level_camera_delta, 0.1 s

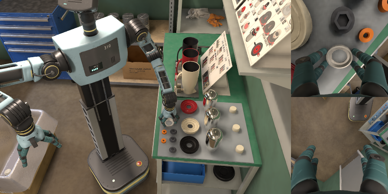R -424 789 493, 0 100 0, 81 0 58, 112, tips 19 -66 131, 19 66 131, -19 66 131, -19 -66 131. L 97 1259 979, 0 100 1, -94 0 -35, 58, tips 18 36 132, 19 -37 131, -19 -37 131, -19 37 131. Base. Camera 1284, -3 72 69, 100 4 0

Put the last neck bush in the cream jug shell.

R500500500 L500502500500501500499t500499499i500503500m500503500r500497500 B500500500
